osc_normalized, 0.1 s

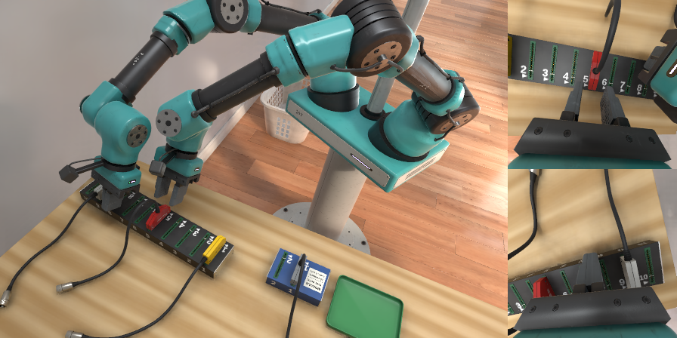R 845 -48 58, 35 10 -93, 27 -96 0, 0. L 735 15 79, 43 19 -88, 40 -92 0, 32. Camera 939 511 693, -48 -53 -70, -80 59 10

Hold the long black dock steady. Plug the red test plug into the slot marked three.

[-0.001, -0.002, -0.016, 0.000, 0.000, 0.000, 1.00, 0.018, 0.006, -0.035, 0.000, 0.000, 0.000, 0.33]
